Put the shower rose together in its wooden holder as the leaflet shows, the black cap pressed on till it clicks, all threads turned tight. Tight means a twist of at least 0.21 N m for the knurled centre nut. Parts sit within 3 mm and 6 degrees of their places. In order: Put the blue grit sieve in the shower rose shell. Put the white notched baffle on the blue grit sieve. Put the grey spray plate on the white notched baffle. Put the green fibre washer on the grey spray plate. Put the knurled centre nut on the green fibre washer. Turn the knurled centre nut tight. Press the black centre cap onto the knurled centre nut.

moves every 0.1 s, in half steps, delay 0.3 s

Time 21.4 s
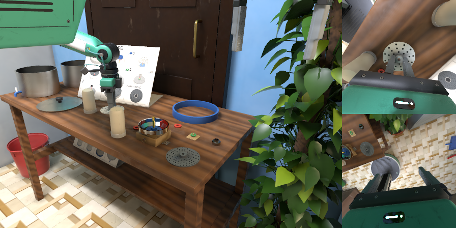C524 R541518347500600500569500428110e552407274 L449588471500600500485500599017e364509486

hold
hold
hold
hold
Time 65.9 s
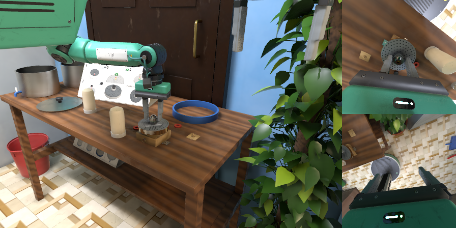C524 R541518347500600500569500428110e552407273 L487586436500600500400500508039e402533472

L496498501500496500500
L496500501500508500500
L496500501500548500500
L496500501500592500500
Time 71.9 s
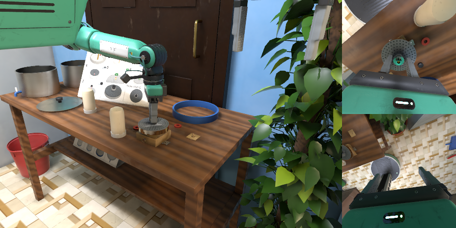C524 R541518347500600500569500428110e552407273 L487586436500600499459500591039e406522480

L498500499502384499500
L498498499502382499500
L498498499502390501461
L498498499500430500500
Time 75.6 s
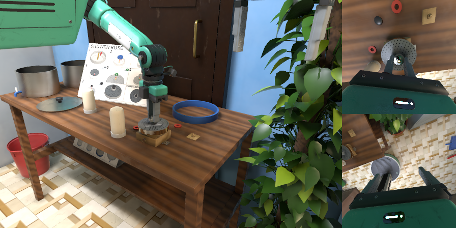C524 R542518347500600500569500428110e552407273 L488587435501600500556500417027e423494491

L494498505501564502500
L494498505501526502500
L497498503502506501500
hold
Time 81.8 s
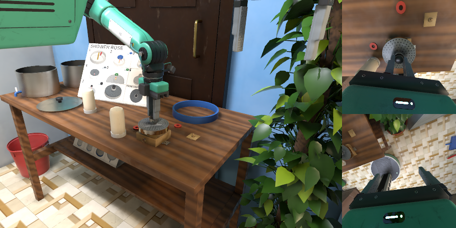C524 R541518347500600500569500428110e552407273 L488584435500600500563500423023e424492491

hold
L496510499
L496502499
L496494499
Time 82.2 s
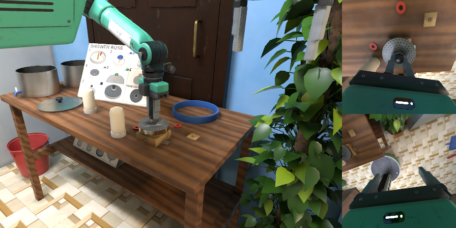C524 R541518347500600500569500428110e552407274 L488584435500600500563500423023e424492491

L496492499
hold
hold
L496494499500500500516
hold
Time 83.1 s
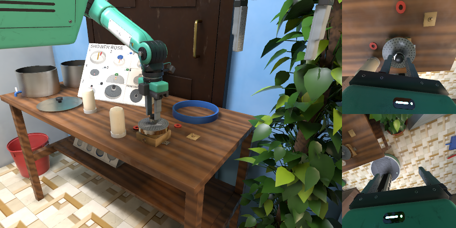C524 R541518347500600500569500428110e552407273 L487583435500600500563500423039e424491491

L464406487
L453416484499500502504
L458440485
L469462491
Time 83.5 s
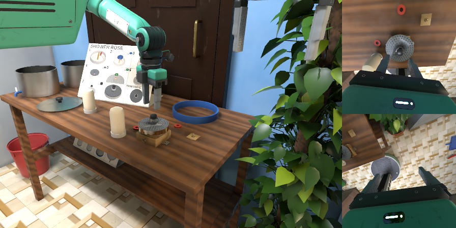C524 R542518347500600500569500428110e552407273 L485568434501600500563500423055e420482495

L483480495
L490490497
hold
hold
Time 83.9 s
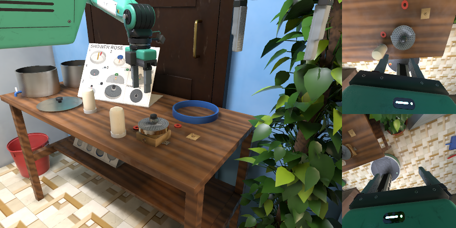C524 R541518347500600500569500428110e552407273 L477557432500600500563500423059e416478497

hold
hold
hold
hold
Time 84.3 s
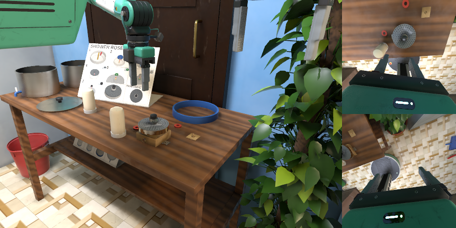C524 R541518347500600500569500428110e552407273 L477556431499600500563500423059e416478497

hold
hold
hold
hold
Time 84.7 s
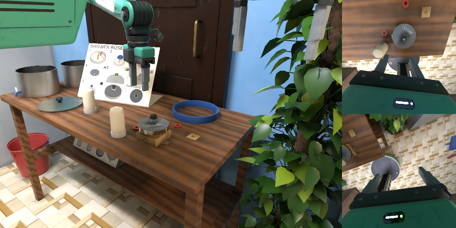C524 R541518347500600500569500428110e552407273 L477557431499600500563500423059e416478497

hold
hold
hold
hold
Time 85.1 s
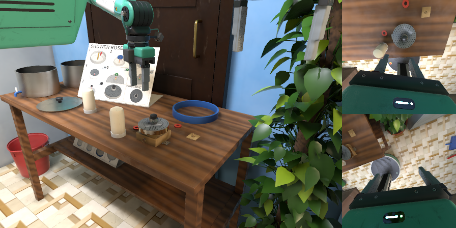C524 R541518347500600500569500428110e552407273 L477557431499600500563500423059e416478497

done
